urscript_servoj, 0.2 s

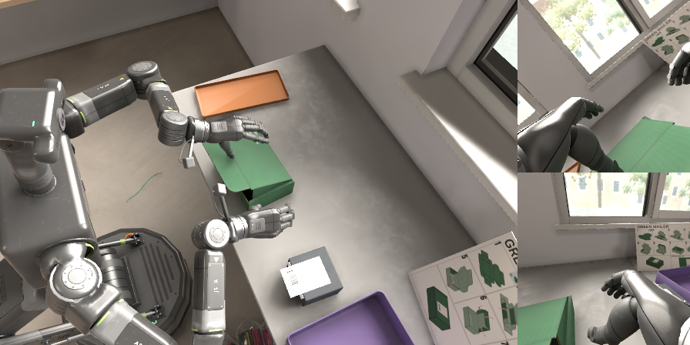R joints 74 58 -57 130 27 -74 108, 566 -183 896, 49 46 -74, 83 -51 23, 66, tips 15 6 124, 21 87 125, 4 87 125, -13 88 122, -26 86 110. L joints 91 25 -69 119 22 -85 68, 571 -3 940, 51 -13 -85, -83 21 -53, 96, tips 14 12 123, 21 -105 124, 4 -106 125, -12 -107 121, -28 -105 102. Torso joints 147. Base. Camera 350 -543 1817, 21 45 -87, 91 -41 1
servoj([1.2860, 1.0059, -0.9985, 2.2647, 0.4751, -1.2920, 1.8846]) # right
rq_move(81) # right
set_thumb([0.015, 0.006, 0.124]) # right
set_index([0.021, 0.087, 0.125]) # right
set_middle([0.004, 0.087, 0.125]) # right
set_ring([-0.013, 0.088, 0.122]) # right
set_little([-0.026, 0.086, 0.110]) # right
servoj([1.5822, 0.4402, -1.2092, 2.0692, 0.3813, -1.4881, 1.1830]) # left
rq_move(0) # left
set_thumb([0.014, 0.012, 0.123]) # left
set_index([0.021, -0.105, 0.124]) # left
set_middle([0.004, -0.106, 0.125]) # left
set_ring([-0.012, -0.107, 0.121]) # left
set_little([-0.028, -0.105, 0.102]) # left
set_torso([0.147])
set_base([0.000, 0.000, 0.0000])

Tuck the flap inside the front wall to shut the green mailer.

servoj([1.3801, 1.0561, -1.0387, 2.1067, 0.7146, -0.9581, 1.4460]) # right
rq_move(79) # right
set_thumb([0.015, 0.006, 0.125]) # right
set_little([-0.027, 0.090, 0.109]) # right
servoj([1.5566, 0.4209, -1.2406, 2.0827, 0.3201, -1.5494, 1.2322]) # left
rq_move(1) # left
set_thumb([0.016, 0.012, 0.122]) # left
set_index([0.021, -0.105, 0.125]) # left
set_torso([0.148])
